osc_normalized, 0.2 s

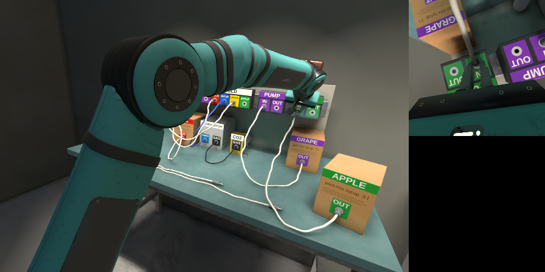R 940 -421 1061, 82 -8 -57, 18 98 11, 13. Base. Camera 8 -289 1198, 91 27 -31, 30 -95 6

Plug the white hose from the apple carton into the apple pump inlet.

[0.000, 0.000, 0.000, 0.012, -0.008, -0.004, 1.00, 0.001, 0.001, 0.001]
